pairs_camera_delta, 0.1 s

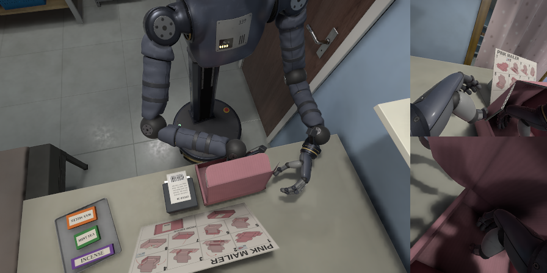R 131 183 901, -6 21 98, 24 95 -19, 42, tips 15 19 124, 21 78 126, 4 74 126, -13 75 122, -27 77 109. L 275 163 786, -84 45 31, -24 -81 53, 48, tips 14 -17 124, 21 -80 126, 4 -80 125, -13 -81 121, -28 -83 109. Base. Camera 1739, 4 -39 -92

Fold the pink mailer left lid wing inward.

R: position x=-7 y=+3 z=+20 rotation rx=+3.1 ry=-1.9 rz=+0.9 grip=+1 thumb thumb_x=+0 thumb_y=+0 thumb_z=+0 index index_x=-1 index_y=-1 index_z=+1 middle middle_x=+1 middle_y=+2 middle_z=-1 ring ring_x=+0 ring_y=+0 ring_z=+0 little little_x=+0 little_y=+0 little_z=+0 | L: position x=-14 y=-4 z=+7 rotation rx=-0.4 ry=-0.1 rz=+0.0 grip=+2 thumb thumb_x=+1 thumb_y=+2 thumb_z=+0 index index_x=+0 index_y=+1 index_z=+0 middle middle_x=+0 middle_y=+2 middle_z=+0 ring ring_x=+0 ring_y=+2 ring_z=+0 little little_x=+0 little_y=+1 little_z=+0 | base forward=+0 left=+0 turn_left=+0.0
